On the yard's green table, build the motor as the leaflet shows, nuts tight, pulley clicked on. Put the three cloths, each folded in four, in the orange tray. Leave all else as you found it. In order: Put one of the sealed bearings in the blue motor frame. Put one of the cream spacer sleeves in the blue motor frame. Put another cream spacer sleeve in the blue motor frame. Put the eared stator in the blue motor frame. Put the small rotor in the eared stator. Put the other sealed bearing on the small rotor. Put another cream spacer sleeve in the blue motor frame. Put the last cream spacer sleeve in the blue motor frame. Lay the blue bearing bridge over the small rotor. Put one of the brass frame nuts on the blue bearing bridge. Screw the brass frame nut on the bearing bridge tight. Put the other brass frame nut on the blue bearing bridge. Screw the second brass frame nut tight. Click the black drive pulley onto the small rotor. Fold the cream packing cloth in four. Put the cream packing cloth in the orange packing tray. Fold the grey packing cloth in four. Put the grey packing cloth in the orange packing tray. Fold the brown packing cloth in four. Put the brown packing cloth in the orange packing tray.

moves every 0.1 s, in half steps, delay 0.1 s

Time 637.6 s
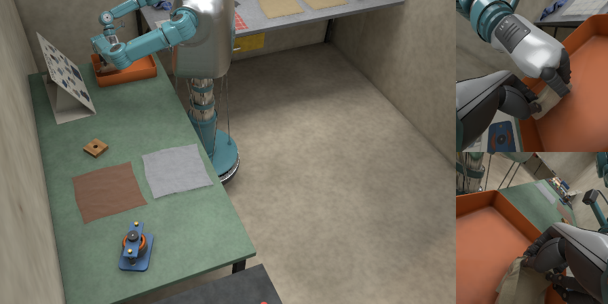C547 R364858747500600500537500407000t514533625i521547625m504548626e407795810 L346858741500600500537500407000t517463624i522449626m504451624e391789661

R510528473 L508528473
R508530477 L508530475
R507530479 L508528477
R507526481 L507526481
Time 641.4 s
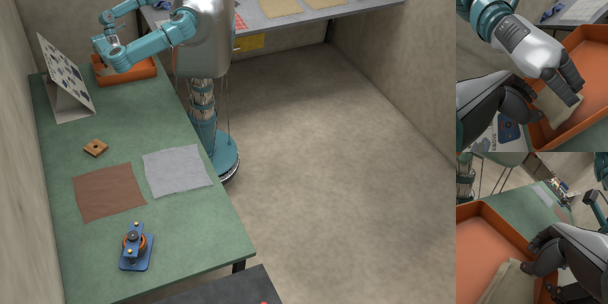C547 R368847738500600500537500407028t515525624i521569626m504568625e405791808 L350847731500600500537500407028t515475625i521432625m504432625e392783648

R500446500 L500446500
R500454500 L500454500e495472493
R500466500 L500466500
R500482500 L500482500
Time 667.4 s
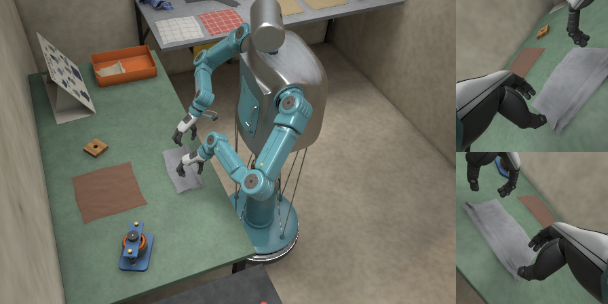C547 R465857599500600500418500442049t515515624i521579625m504579625e484812686 L472856552500600499600500506050t515486624i521421625m504421625e535800491

R507504483500466500500 L473502492502532500500
R507504483498466500500e481482503 L471502491502532500500
R507506483500466500500e479480503 L471502493500532500500
R506504485500466500500 L472502496500532500500
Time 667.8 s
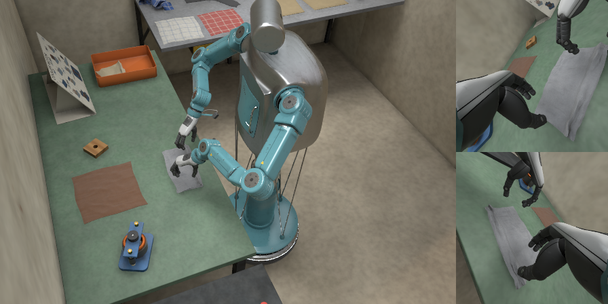C547 R467858595500600500435500424049t515515624i521579625m504579625e481809687 L466857550500600500598500482050t515486624i521421625m504421625e534795488

R507504483500466500500 L472502500500532500500
R507504483500466500500 L473504504500532500500e473472502
R507504483500466500500 L474504510502532500500
R505504483500468500500 L475506514502532500500
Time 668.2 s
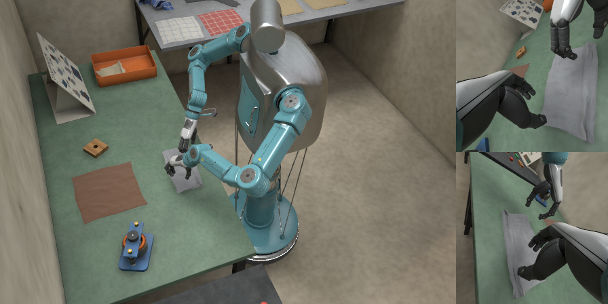C547 R468859591499600500460500409049t515515624i521579625m504579625e476805686 L459858550500600499590500456050t515486624i521421625m504421625e528788488

R505506483500468500500 L479506519500532500500
R507506483500466498500 L482504522500532500500
R504506485498466498500 L486506524500532500500
R505506483498466500500 L490506527500532500500
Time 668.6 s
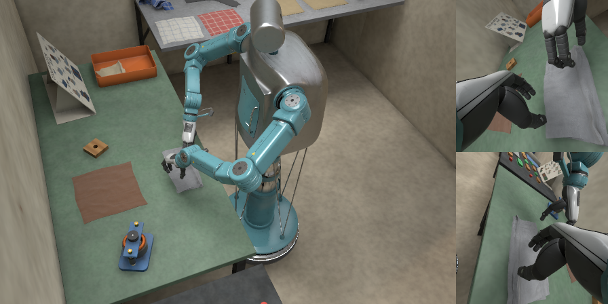C547 R469860588499600500480500402049t515515624i521579625m504579625e473802683 L455859554500600500579500439050t515486624i521421625m504421625e523786491

R507508483500466500500 L494506527500532500500
R506508485502466500500 L496506528500532500500
R504510485500466500500 L496508528500532500500
R504510486500466500500 L496508528500534500500
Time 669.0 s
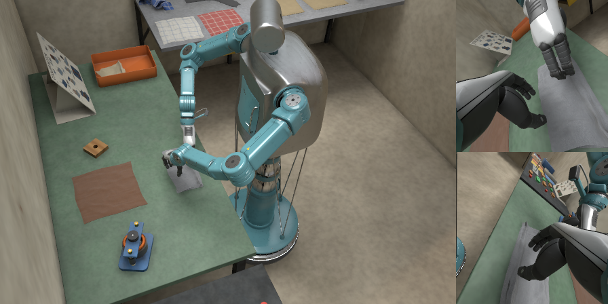C547 R471862584500600500505500400049t515515624i521579625m504579625e469799679 L454860559500600500562500422050t515486624i521421625m504421625e517784496

R504512486500466500500 L496510528500534500500
R502512488500468500500 L496512526500530500500
R502514488500476500500 L498514524500522500500
R502516488500486500500 L498516524502514502500
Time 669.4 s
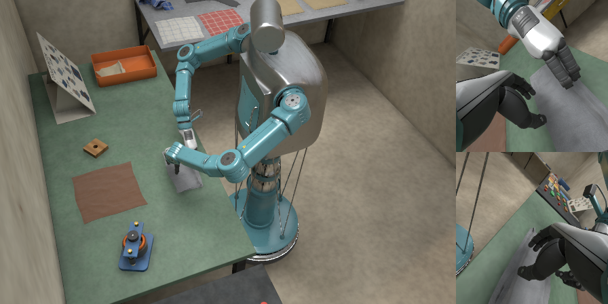C547 R471865581500600500532500405049t515515624i521579625m504579625e466797671 L452863566501600500541500409050t515486624i521421625m504421625e512788504

R502516490500494500500 L501520522e491508519
R501518494 L501520518500502500500
R499516496e500502490 L502520512
R499514496 L504520511
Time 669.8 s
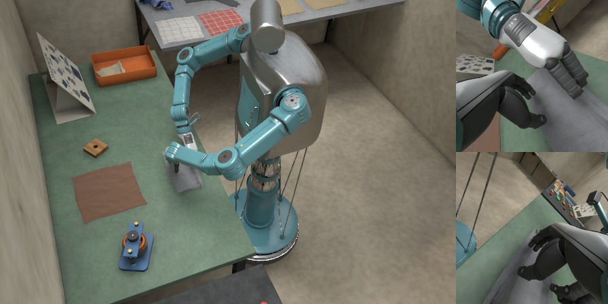C547 R472868579500600500536500407049t515515624i521579625m504579625e466798668 L452867570500600500536500407050t515486624i521421625m504421625e511791507

R499510496 L503518507
R500510498 L501516504
R500508498 L501512504
R500506498 L502508502
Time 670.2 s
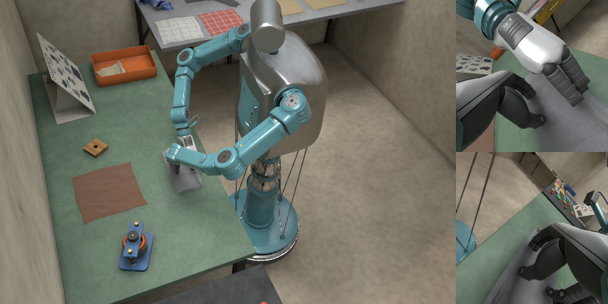C547 R472870579500600500536500407049t515515624i521579625m504579625e466799667 L453870571500600500536500407050t515486624i521421625m504421625e511793509

hold
hold
hold
R500502502 L500502500
R500506502 L500504500
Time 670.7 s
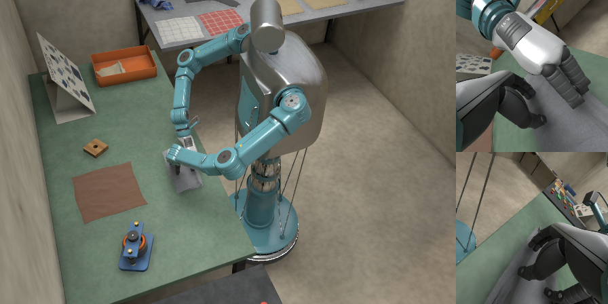C547 R472871578500600500536500407049t515515624i521579625m504579625e466799667 L453871572500600500536500407050t515486624i521421625m504421625e511793509

R500508500 L500504502
R500508498 L500504502
R500508500 L500506500
R500508500 L500508500
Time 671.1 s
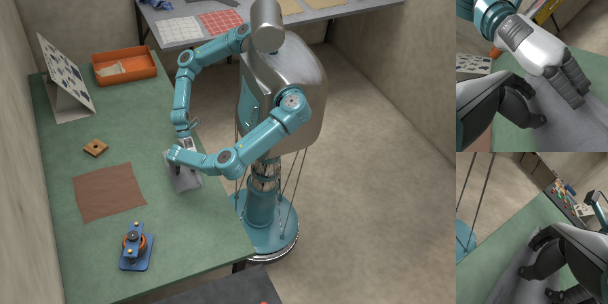C547 R472873579500600500536500407049t515515624i521579625m504579625e467800667 L453872572500600500536500407050t515486624i521421625m504421625e511793510

R500508500 L500508500
R500508500 L500508500
L500508498
Rm500502501 L500508498m500499500
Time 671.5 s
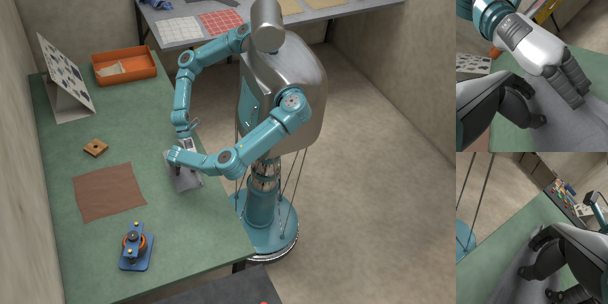C547 R472873578500600500536500407049t515514624i521579625m504578625e467800667 L453873572500600501536501407050t515486624i521421625m504421625e511795510

R500508502i500501501
L500508498i500499500
Lt499499500
Ri500502500
Lm500498501
Rm500503501
hold
Rt500502500i500498500m500499500 Lt499497500i500501500m500501500
Rt500505500i500495500m500495500 Lt500495500i500505500m500504500
hold
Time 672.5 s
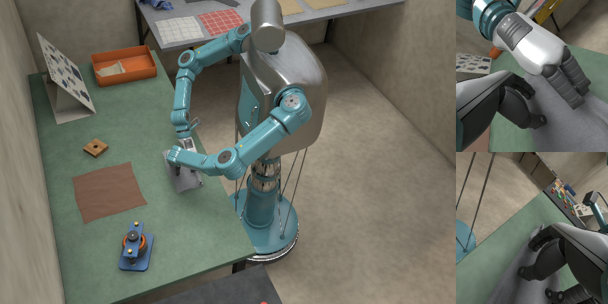C547 R472873578500600499536499407047t515515624i521578626m504577625e467800667 L453873572500600501536501407048t515485624i521422625m504422625e511795510

Rt500505500i500495500m500495500 L500506498t500495500m500504500
R498508502t500505500i500494500m500495500 Lt500495500i500504500m500504500
Rm500495500 Li500504500m500504500
Rt500504500i500494500m500495500 Lt500496500i500504500m500504500
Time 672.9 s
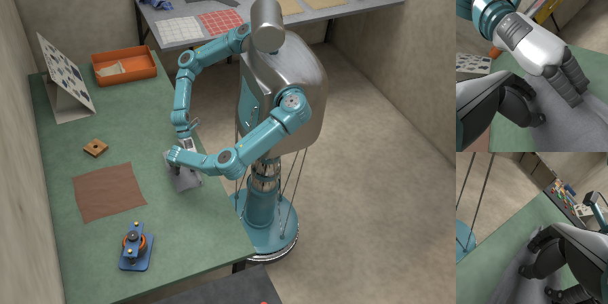C547 R472873578500600499536499407038t515519624i521572626m504571625e467800666 L453873572500600500536500407040t515482624i521427625m504427625e511794510

Rt500505500i500494500m500495500 Lt500495500i500504500m500504500
Ri500494500m500495500 L500508498i500504500m500504500
Rt500505500i500494500m500495500 Lt500495500i500504500m500504500
Rt500505500i500494500m500495500 Lt500495500i500504500m500504500
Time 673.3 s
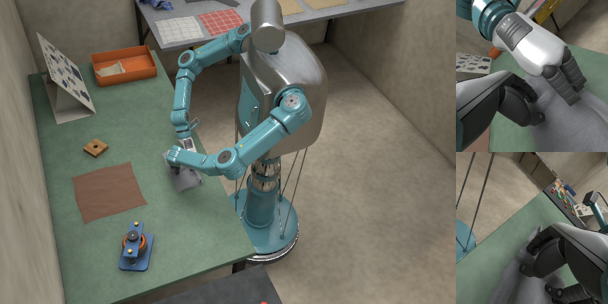C547 R472873578500600499536499407029t515522625i521566626m504565625e467800666 L453873572500600500536500407033t515480625i521431625m504432625e511794510

Rt500506500i500494500m500495500 L500506498t500495500i500504500m500504501
R499508504t500506500i500494500m500495500 Lt500494500i500504500m500504501
Rt500506500i500493500m500495500 Lt500494500i500505500m500504500
Rt500506500i500493500m500495500 Lt500494500i500505500m500505500
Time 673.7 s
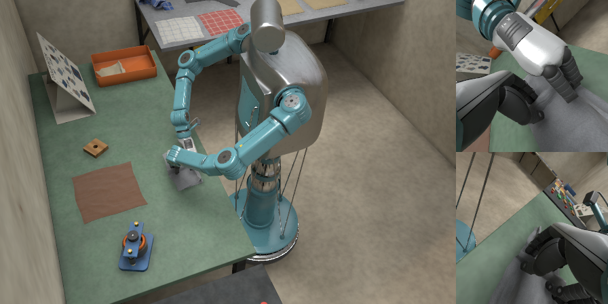C547 R472873578500600499536499407019t515527625i521560626m504560625e467800667 L453873572500600500536500407025t515476625i521436625m504436625e511794510

R500508502t500506500i500493500m500495500 L502508498t500494500i500505500m500505500
Rt501507500i500492499m500494500 Lt500494500i500505500m500505500
R499508504t501508499i500492498m500494499 Lt500493500i500505500m500505500
Rt501508499i500493498m500494500 Lt500493499i500505500m500505500
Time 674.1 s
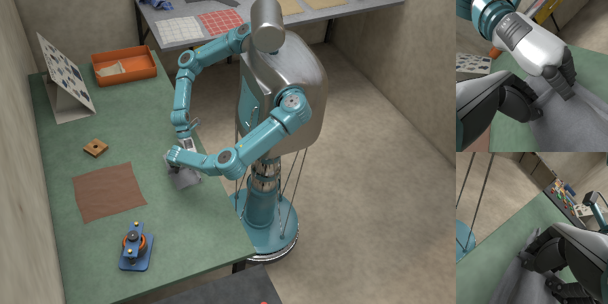C547 R472873578500600499536499407007t515531625i521552626m504554626e467800666 L453873572500600500536500407014t515471625i521441625m504442625e511794510

Rt501504499m500494500 Lt500492499i500505500m500505500
Ri500499499 L500506498t501497499i500506500m500505500
Rt502520493i498489495m501494496 Li500507499m500506499
Rt505538482i497477488m501489492 Li500503499m500506499
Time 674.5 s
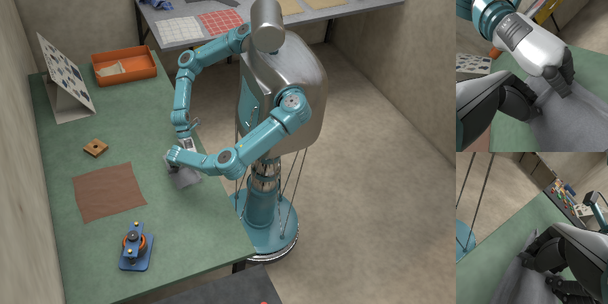C547 R472873578500600499536499407002t515533625i522550625m504550626e467800667 L453873572500600501536501407007t515468625i521445627m504447626e511794510

Rt508551468i495467479m502483488 L500508498m500506500
R500508502m502483490 Lt501482494i499513495m500504497
Rt508549469 Lt504464484i497525488m501509494
Rm502483490 L501508496t507452470i496533479m501514489
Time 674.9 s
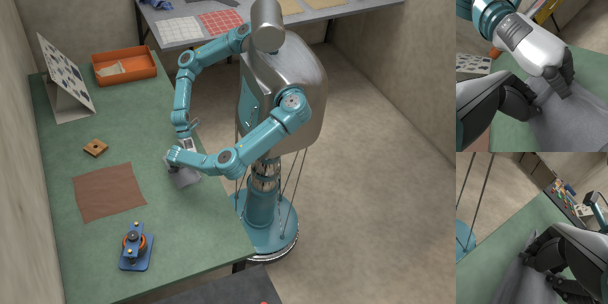C547 R472873578500600499536500407000t515536624i522549625m504550625e467800666 L453873572500600501536501407001t515466624i522451625m504451625e511795510

Rt508549469i495467479 Lt507452470i495531480m501515490
Rm501482489 Li496532480
Lt507452470m501516490
Ri495467478 Li496533479
Rt508549468 Lt508451470i496534479m502517490
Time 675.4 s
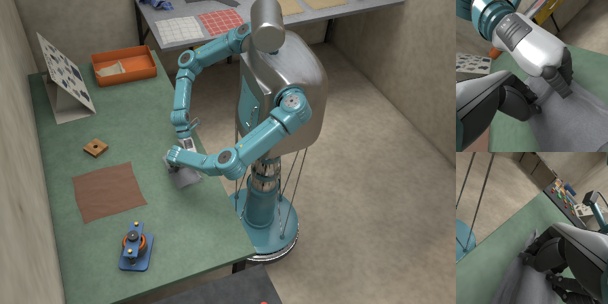C547 R472873578500600499536500407000t515536624i522549625m504550625e467800666 L453873572500600501536501407000t515465624i521450625m504451624e511795510

Lm502517490
Lt508451469
R499504504 L499504496t508450469i495534478m502517490
R500500502 L501498496
R500492502 L501490496
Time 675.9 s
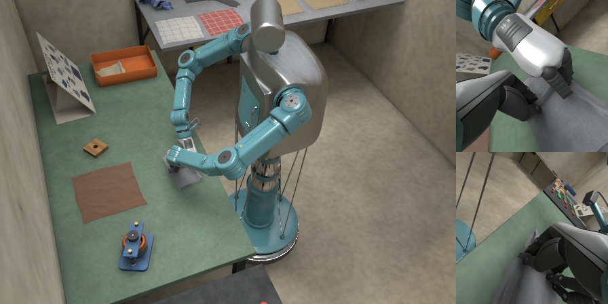C547 R472873578500600499536500407000t515536624i521549625m504550625e467800667 L453873572500600501536501407000t515466624i521451625m504452625e511795510

R500482502 L500482498m502518489
R500472500 L500472500
R500468500 L500468500
R500462500 L498462500
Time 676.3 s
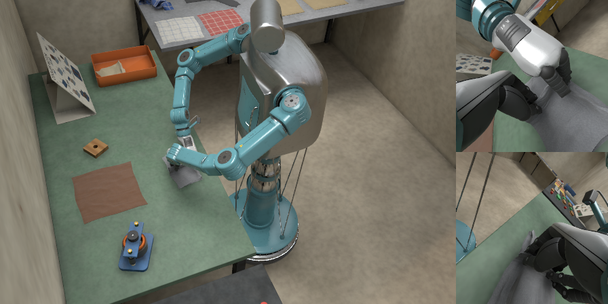C547 R471869578500600500536500407000t515536624i521549625m504550626e466798668 L454869572500600500536500407000t515466624i522451625m504452625e511791508

R500456500 L500458500
R500454500 L500454500
R500454500 L500454500
R500454500 L500454500e494468487
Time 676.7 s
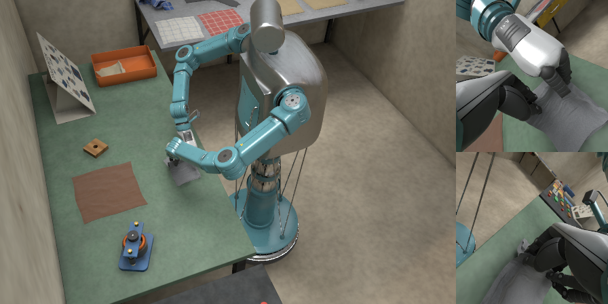C547 R471861578500600500536500407000t515536624i521549625m504550625e464795669 L454861572500600500536500407000t515466624i522451625m504452625e511788505

R502456500 L500456500
R500456500500498500500 L500454500
R500454500 L500454500500498500500
R497454504500490500500 L498454500500490500500
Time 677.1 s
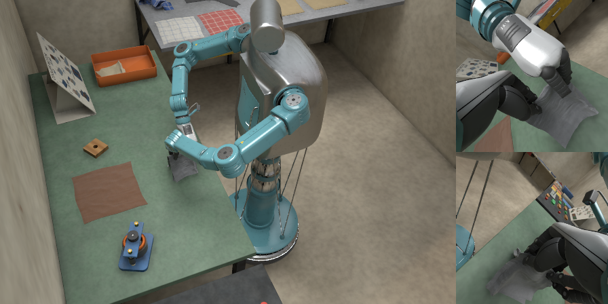C547 R471851578500600500536500407000t515536624i521549625m504550625e462791670 L454851572500600500536500407000t515466624i522451625m504452625e510781502

R496454510500482500500e488470502 L498456500500482500500
R492454515500478498500e488466502 L498456502500480500500
R489456517500478498500e491474505 L497458504500478500500
R487458520500478500500 L495458507500478500500
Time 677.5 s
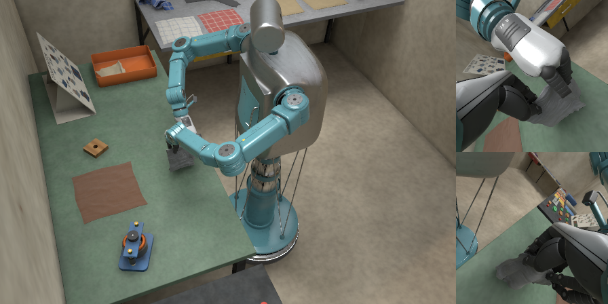C547 R470840581500600500548500412000t515536624i521549625m504550625e460783671 L453840572499600500548501412000t515466624i522451625m504452625e510773499

R486462524502478500500 L492460511500478500500t508449468
R481462527500478500500 L490462515500478500500e489472508
R481466529500478500500 L489466518500478500500e488472510
R479466531500480500500t508549469 L487468520500478500500e488476512
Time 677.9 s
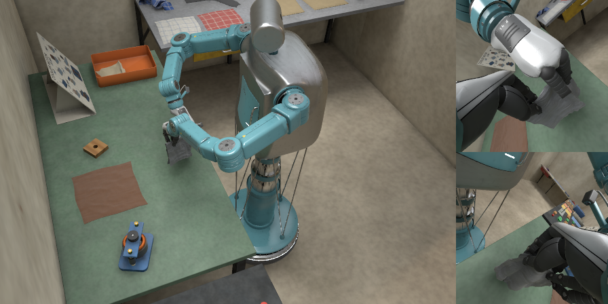C547 R467833585500600500560500420000t515536624i521548625m504550625e459781673 L452832574499600500560501420000t515466624i522451625m504452625e509769499

R477468533502480500500 L486468522500478500500
R479474531502480498500 L487472520500480500500
R481478527500482500500 L489476518500482500500
R484480522500486500500 L491482517500486500500
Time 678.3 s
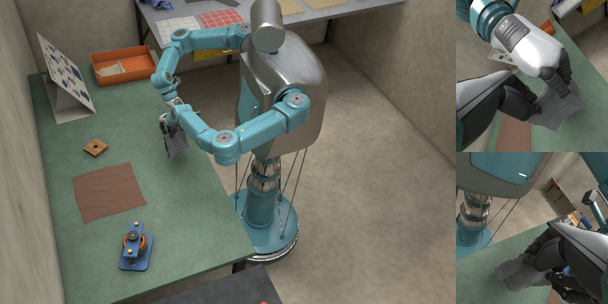C547 R463826592500600500572500430000t515536624i521549625m504550626e458777675 L449826579499600500572501430000t515466624i522451625m504452625e506765502

R487482518502488500500 L492484513500488500500
R490488515502492500500 L494488509500490500500
R492492511500494500500 L495490507500494500500
hold
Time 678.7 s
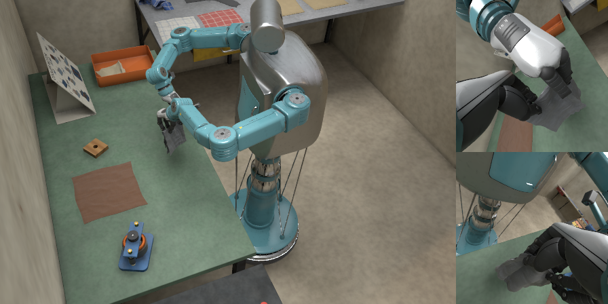C547 R460822596500600500578500437000t515537624i521549625m504550626e458775676 L447822582500600500578500438000t515466624i522451625m504452625e504763505

hold
hold
hold
R500500500
